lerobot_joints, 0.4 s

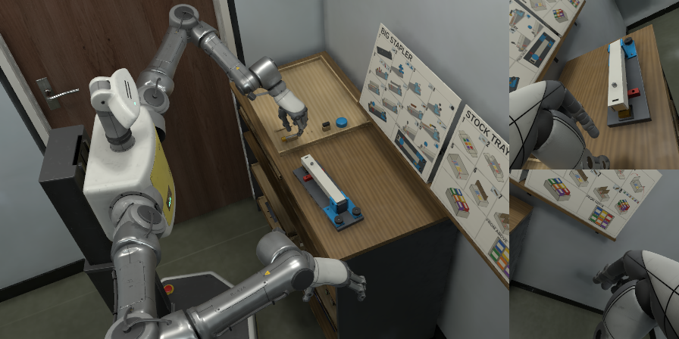R joints 50 104 -42 111 -91 58 -150, 532 -421 254, 0 0 -100, 100 -1 0, 104, tips 9 -10 133, 25 112 135, 7 113 135, -11 113 131. L joints 57 91 -70 135 69 -38 24, 527 290 117, 0 0 -100, -73 68 0, 15, tips 15 -28 134, 17 -71 135, 7 -47 80, -11 -44 71. Torso joints 713. Base. Camera 442 -1109 1428, -4 69 -72, 99 -9 -13
{"right_j1.pos": 50.0, "right_j2.pos": 104.1, "right_j3.pos": -42.0, "right_j4.pos": 111.2, "right_j5.pos": -90.8, "right_j6.pos": 58.0, "right_j7.pos": -149.9, "right_grip.pos": 100, "right_thumb_x.pos": 8.8, "right_thumb_y.pos": -10.0, "right_thumb_z.pos": 133.1, "right_index_x.pos": 24.9, "right_index_y.pos": 112.3, "right_index_z.pos": 134.9, "right_middle_x.pos": 6.5, "right_middle_y.pos": 112.7, "right_middle_z.pos": 135.3, "right_ring_x.pos": -11.4, "right_ring_y.pos": 113.1, "right_ring_z.pos": 131.3, "left_j1.pos": 57.0, "left_j2.pos": 91.0, "left_j3.pos": -70.1, "left_j4.pos": 134.9, "left_j5.pos": 68.9, "left_j6.pos": -37.7, "left_j7.pos": 24.2, "left_grip.pos": 14, "left_thumb_x.pos": 14.9, "left_thumb_y.pos": -28.4, "left_thumb_z.pos": 133.9, "left_index_x.pos": 16.7, "left_index_y.pos": -71.1, "left_index_z.pos": 135.1, "left_middle_x.pos": 6.9, "left_middle_y.pos": -47.3, "left_middle_z.pos": 79.5, "left_ring_x.pos": -10.7, "left_ring_y.pos": -43.7, "left_ring_z.pos": 71.0, "t1.pos": 713.0, "forward.pos": 0.0, "left.pos": 0.0, "turn_left.pos": 0.0}

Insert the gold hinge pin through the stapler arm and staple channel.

{"right_j1.pos": 50.1, "right_j2.pos": 104.1, "right_j3.pos": -42.0, "right_j4.pos": 111.2, "right_j5.pos": -90.8, "right_j6.pos": 58.1, "right_j7.pos": -149.9, "right_grip.pos": 100, "right_thumb_x.pos": 8.8, "right_thumb_y.pos": -9.9, "right_thumb_z.pos": 133.1, "right_index_x.pos": 24.9, "right_index_y.pos": 112.2, "right_index_z.pos": 134.9, "right_middle_x.pos": 6.5, "right_middle_y.pos": 112.7, "right_middle_z.pos": 135.4, "right_ring_x.pos": -11.4, "right_ring_y.pos": 113.1, "right_ring_z.pos": 131.4, "left_j1.pos": 58.9, "left_j2.pos": 95.5, "left_j3.pos": -69.9, "left_j4.pos": 126.9, "left_j5.pos": 106.3, "left_j6.pos": -37.7, "left_j7.pos": -25.4, "left_grip.pos": 16, "left_thumb_x.pos": 14.9, "left_thumb_y.pos": -27.8, "left_thumb_z.pos": 134.7, "left_index_x.pos": 16.2, "left_index_y.pos": -73.0, "left_index_z.pos": 135.6, "left_middle_x.pos": 6.9, "left_middle_y.pos": -47.6, "left_middle_z.pos": 80.0, "left_ring_x.pos": -10.7, "left_ring_y.pos": -43.3, "left_ring_z.pos": 71.8, "t1.pos": 713.0, "forward.pos": 0.0, "left.pos": 0.0, "turn_left.pos": 0.0}
